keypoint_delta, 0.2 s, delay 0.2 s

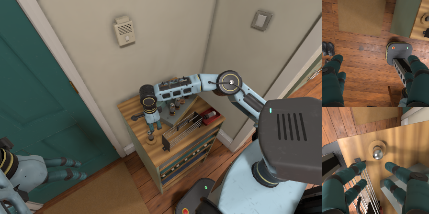R -68 636 410, 1 100 0, -40 0 92, 33, tips 19 -24 131, 19 25 131, -19 24 131, -19 -24 131. L -265 365 70, 0 100 0, 75 0 66, 112, tips 19 66 131, 19 -66 131, -19 -66 131, -19 66 131. Base. Camera 1592, -3 77 64, 100 4 0

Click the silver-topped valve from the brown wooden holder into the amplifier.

R482514492470500500522499500i500500500m500500500r500500500 L500500500 B500500500
